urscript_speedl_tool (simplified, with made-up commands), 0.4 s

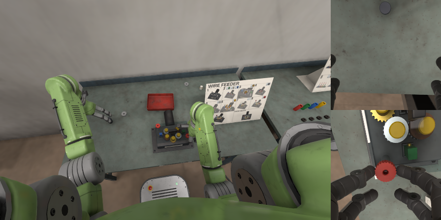R 147 703 268, 0 100 0, -1 0 100, 25, tips 18 -20 146, 18 21 146, -18 19 147, -18 -19 147. L -368 606 319, 0 100 0, 99 0 14, 126, tips 18 74 147, 18 -74 147, -18 -74 147, -18 74 147. Base. Head -8 58. Camera 828, 0 85 53, 100 0 0

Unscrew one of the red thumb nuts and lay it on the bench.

right: speedl(in_tool([0.000, 0.000, 0.000, 0.00, 0.00, 0.00]), a=5)
right: rq_move(203)
right: set_thumb([0.000, -0.007, 0.001])
right: set_index([0.000, 0.005, 0.001])
right: set_middle([0.000, -0.014, 0.000])
right: set_ring([0.000, 0.014, 0.000])
left: speedl(in_tool([0.000, 0.000, 0.000, 0.00, 0.00, 0.00]), a=5)
left: rq_move(0)
left: set_thumb([0.000, 0.000, 0.000])
left: set_index([0.000, 0.000, 0.000])
left: set_middle([0.000, 0.000, 0.000])
left: set_ring([0.000, 0.000, 0.000])
set_base([0.000, 0.000, 0.000])
set_head([0.00, 0.00])
